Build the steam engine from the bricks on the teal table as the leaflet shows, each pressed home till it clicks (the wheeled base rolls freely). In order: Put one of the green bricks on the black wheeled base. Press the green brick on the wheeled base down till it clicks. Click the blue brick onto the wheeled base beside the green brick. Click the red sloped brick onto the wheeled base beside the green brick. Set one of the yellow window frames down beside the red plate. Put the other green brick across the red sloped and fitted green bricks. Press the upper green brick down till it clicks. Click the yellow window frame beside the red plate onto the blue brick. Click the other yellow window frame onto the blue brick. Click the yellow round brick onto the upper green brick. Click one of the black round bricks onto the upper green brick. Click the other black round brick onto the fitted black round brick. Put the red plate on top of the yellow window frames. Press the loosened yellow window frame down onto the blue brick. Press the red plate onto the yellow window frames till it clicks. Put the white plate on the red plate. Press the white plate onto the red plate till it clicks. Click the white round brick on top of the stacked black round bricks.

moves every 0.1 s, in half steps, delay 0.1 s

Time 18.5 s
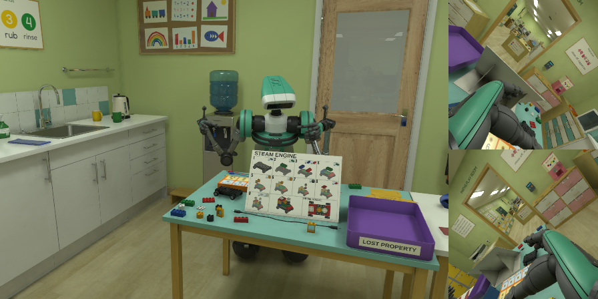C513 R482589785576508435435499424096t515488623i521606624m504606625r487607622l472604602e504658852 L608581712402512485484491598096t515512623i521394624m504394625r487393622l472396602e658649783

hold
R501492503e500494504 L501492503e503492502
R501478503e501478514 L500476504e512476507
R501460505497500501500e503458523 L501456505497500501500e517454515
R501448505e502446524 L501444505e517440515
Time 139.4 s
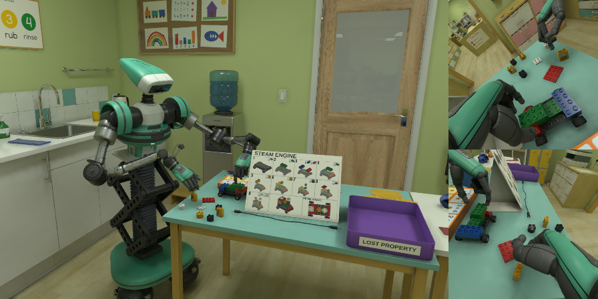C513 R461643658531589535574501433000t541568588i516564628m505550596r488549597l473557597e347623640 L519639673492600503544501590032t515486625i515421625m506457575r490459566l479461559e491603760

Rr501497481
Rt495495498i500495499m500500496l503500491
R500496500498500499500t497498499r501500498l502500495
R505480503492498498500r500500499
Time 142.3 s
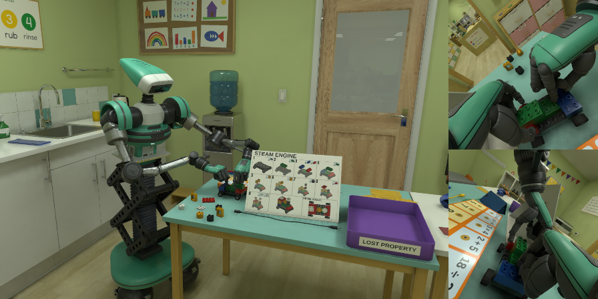C513 R503647679547587487578452459000t521544580i517546624m506544574r490540566l478539560e386626655 L519646672493600503544500590032t515486625i515421625m506457575r490459566l479461559e490605759

Ri500502501
R500502500
hold
R500504500
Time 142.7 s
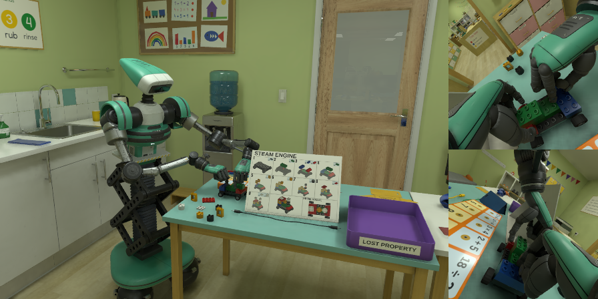C513 R503647679547587487578452459000t521544580i517549625m506544574r490540566l478539560e386626655 L519646672493600503544500590032t515486625i515421625m506457575r490459566l479461559e490605759

R500508500
R500512500500500500500i500498499
R500516500
R498516499i500498499
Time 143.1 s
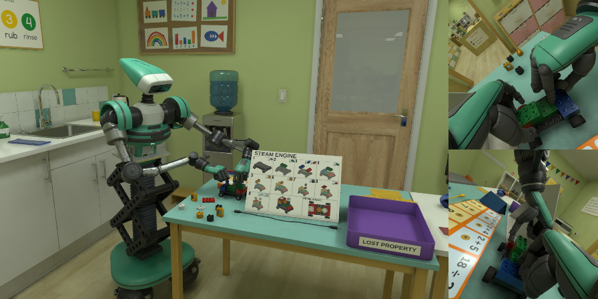C513 R503647679548587487577451459000t521544580i517552626m506544574r490540566l478539560e385626656 L519646672493600503544500590032t515486625i515421625m506457575r490459566l479461559e490605759

R498518499i500496499
R499518497i501494498
R499518497i501492498
R499518497i501490497
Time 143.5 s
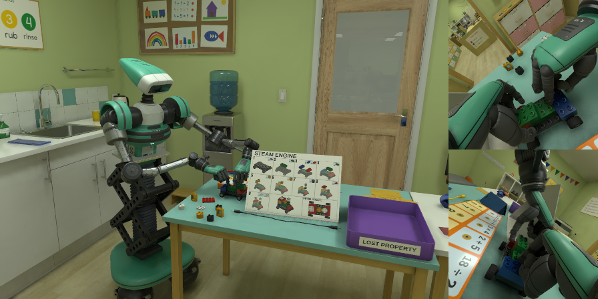C513 R503648680548587487577451460000t521544580i516557627m506544574r490540566l478539560e385626656 L519646672493600503544500590032t515486625i515421625m506457575r490459566l479461559e490605759

R499520497i501489497
Ri502488497
Ri502487496
Ri502487496
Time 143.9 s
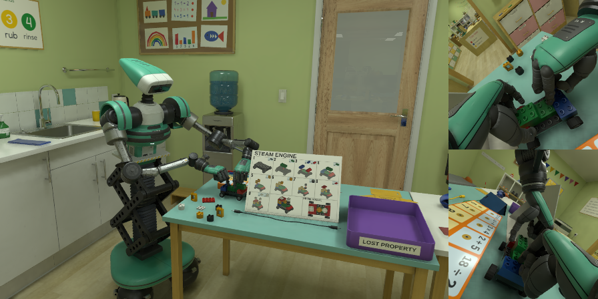C513 R503648679549586487577451460000t521544580i516556627m506544574r490540566l478539560e385626656 L518646672493600503544500590032t515486625i515421625m506457575r490459566l479461559e490605759

Ri502486496
Ri502485495
R499522497i503484494
Ri503486495
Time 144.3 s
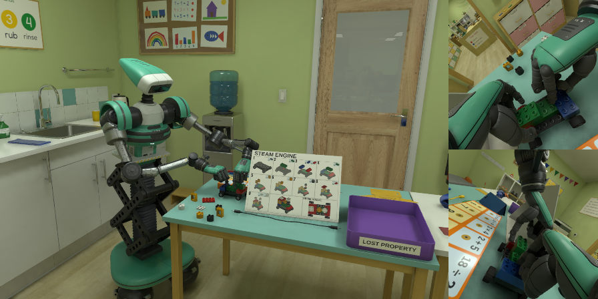C513 R503647679549586486577450460000t521544580i517549625m506544574r490540566l478539560e385626656 L518646672493600503544500590032t515486625i515421625m506457575r490459566l479461559e490605759

Ri502487495 L503502499t500499500i500501500
R501524503 L508502498t500493500i500506500
R502518501i499490495 L515502495501500503500t500488500i500512500
Ri502491496 L513502494t500488500i500512500
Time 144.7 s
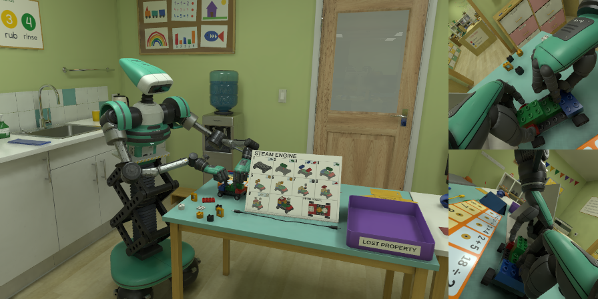C513 R503648679548587487577451460000t521543580i518543623m506544574r490540566l478539560e385626656 L519646672493600503544500590029t515484625i515423625m506457575r490459566l479461559e490605759

Ri502492496 Lt500489500i500512500
Ri501493497 L503502499t500498499i500506500
Ri501494497 Lt501482495i502516495m500500498r500500498l500500499
Ri500495498 Lt503467487i505530486m500500497r500500497l500500497
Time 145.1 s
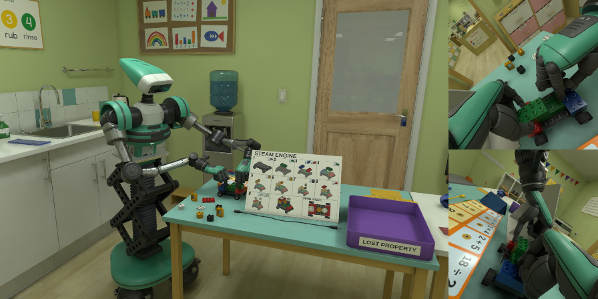C513 R503648679548587487577451459000t521543581i519542622m506544574r490540566l478539560e385626656 L520646671492600503544501590016t515476625i515433626m506457574r490459566l479461559e490604757

R500520500i499496498 Lt504459482i507536481m500500497
Ri500497499 Lt504461482m500500497r500500497l500500497
Ri500498499 Lt503460482i504538480m500500497r500500497
Ri500498499 Lm500500497l501499498
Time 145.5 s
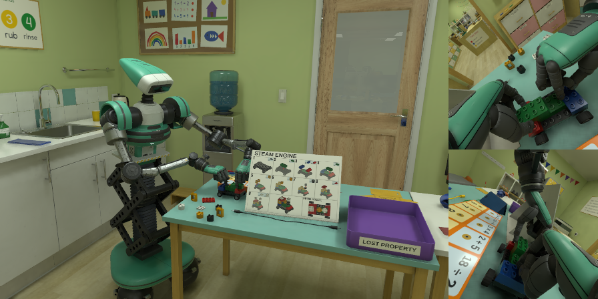C513 R503648680548587487577451460000t521543581i518543623m506544574r490540566l478539560e385626656 L520646671492600503544501590013t516474624i517434625m506457571r490460563l479461556e490604757

Lm500500497r500500497l501499498
R500520496i499498499
Ri499499500 Lm500500497r499500497l500500498
hold
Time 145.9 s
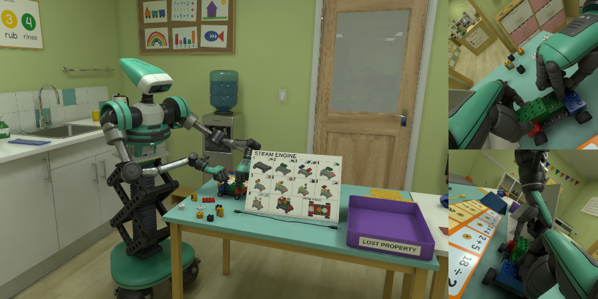C513 R503648680548587487577451460000t521543581i518543623m506544574r490540566l478539560e385626656 L520646671492600503544500590013t515474624i515434625m507457567r491460559l479460554e490604757

Ri499500500 Lm500500497r500499498l500499498
Ri498502501 L500502500499500502500
Ri498503501 L502500501494500503500
Ri498502500 L502500504490500506500m500498499r499499499l500499499
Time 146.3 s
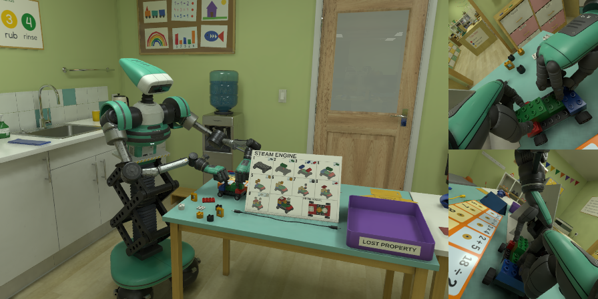C513 R503648680548587487577451460000t521544580i518545623m506544574r490540566l478539560e385626656 L520646671492600503544501590013t514474624i515434625m507457564r490459557l479459551e490604757

Ri498502501 L504500505487500506500
Ri498503501 L504500505486500508500
Ri499500500 L502500504486500508500
Ri498501500 L502502504486500508500
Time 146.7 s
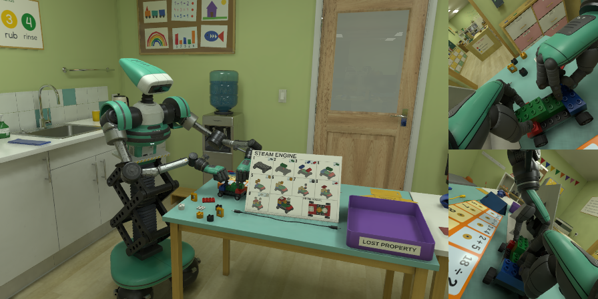C513 R503648680548587487577451460000t521544580i517547624m506544574r490540566l478539560e385626656 L521646672488599495544509589014t514473624i515433625m507455563r490458556l478458551e490605759

Ri498502501 L502502504486500508500
Ri498503501 L502502504486500508500
Ri498502500 L502504504487502506500
L502504504487502506500
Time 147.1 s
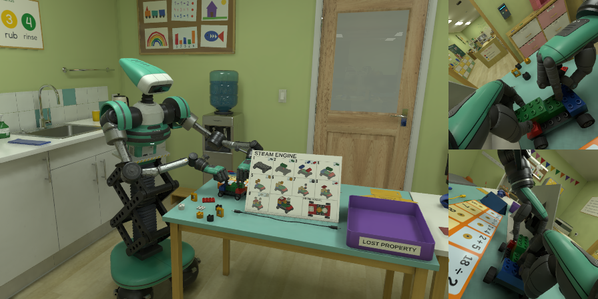C513 R503648680548587487577451460000t521544580i517547624m506544574r490540566l478539560e385626656 L521645672483597485543521588014t514473624i515433625m507455563r490458556l478458551e488607761

Ri498501500 L501506503489500507500
L501506503492500507500
hold
R503520495
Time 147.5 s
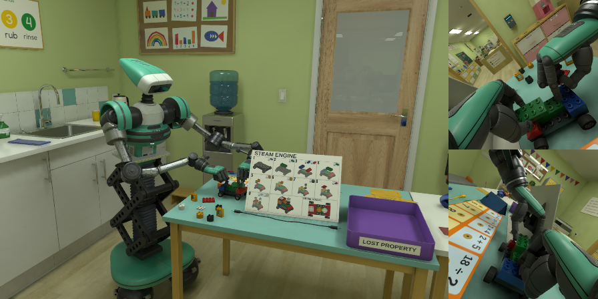C513 R503648680548587487577451460000t521544580i517549625m506544574r490540566l478539560e385626656 L521645673480596478542528586014t514473624i515433625m507455563r490458556l478458551e488608762

L500508500499500502500
Ri499500500
hold
R501520494i499499500
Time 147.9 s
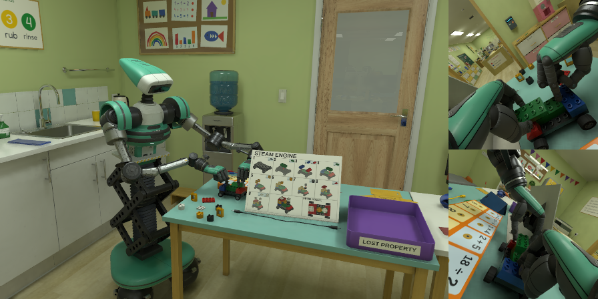C513 R503648680548587487577451460000t521544580i517549625m506544574r490540566l478539560e385626656 L521644673479595477542530586014t514473624i515433625m507455563r490458556l478458551e488609762

L498506499
Ri499500500 L498502499t508461482r500499500
R501520494 L498498499
L501494498
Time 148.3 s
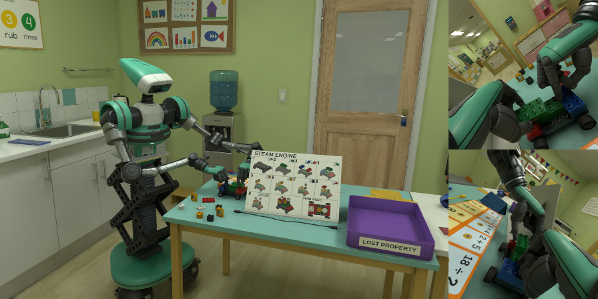C513 R503648680548587487577451460000t521544580i517549625m506544574r490540566l478539560e385626656 L521644673479595478542530586014t515473624i515433625m507455563r490458556l478458551e488609762

L499492497503500499500
L498492496509500496500
R500520496i499498499 L497494494516500493500
Ri499497499 L498496492519500490500
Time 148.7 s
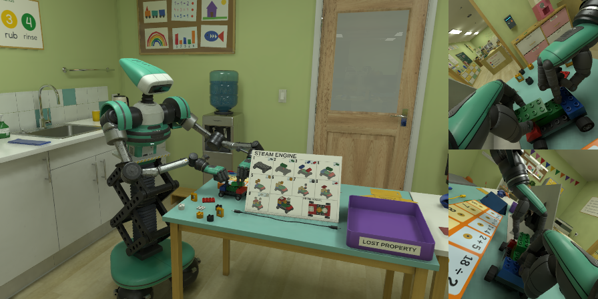C513 R503648680548587487577451460000t521544580i517550625m506544574r490540566l478539560e385626656 L521643673480596480543527586014t515473624i515433625m507455563r490457556l478458551e488608762

R499520495i499495498 L500496493519498490500
R499520495i499495499 L497496494517498491500t503461482i508539480
R499520495i500493498 L497498494517500491500
R499522495i500493498 L498496492519500490500
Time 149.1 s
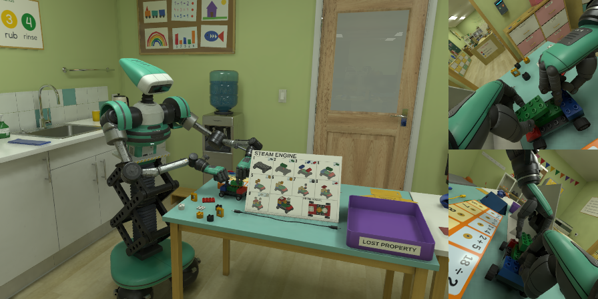C513 R503649680548587487577451460000t521544580i516553626m506544574r490540566l478539560e385626656 L520642672487599494544511589014t518473624i515434625m507455563r490457556l478458551e490605759

Ri501490497 L500498493516500493500
R499522495i501491497 L500500496509500496500
Ri501490497
Lt501461482
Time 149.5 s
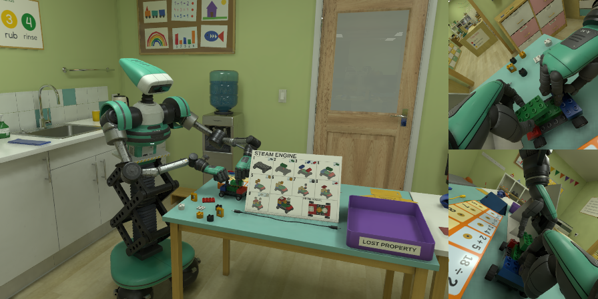C513 R503649680549586487577451460000t521544580i517551625m506544574r490540566l478539560e385626656 L520642671492600503544501590014t518473624i515434625m507455563r490457556l478458551e491603757

Ri501492497
hold
Ri501491497
Ri501491496 L502502497
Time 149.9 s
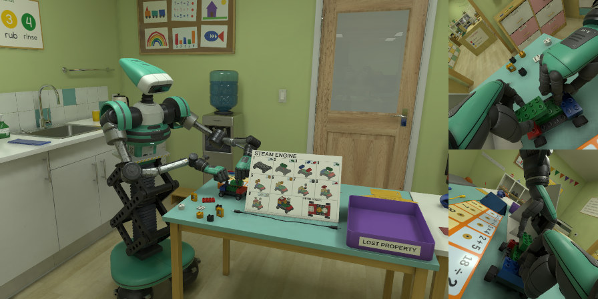C513 R503648680549586487577451460000t521544580i517550625m506544574r490540566l478539560e385626656 L520642671492600504544500590014t516473624i515433625m507455563r490457556l478458551e491603757

Ri501490496
Ri501494498
Ri501494498 L503502499
R500524496
